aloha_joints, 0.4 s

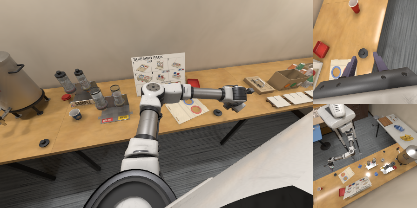R joints 24 86 94 93 124 64 -43, 471 -635 163, 22 -55 -80, -97 -18 -14, 48. Torso joints 673. Base. Camera 241 -35 703, 60 -30 -74, -45 -89 0
[0.413, 1.503, 1.636, 1.630, 2.168, 1.118, -0.754, 0.44, 0.673, 0.000, 0.000, 0.000]

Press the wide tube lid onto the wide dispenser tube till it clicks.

[0.411, 1.374, 1.655, 1.488, 2.270, 1.015, -0.878, 0.44, 0.673, 0.000, 0.000, 0.000]
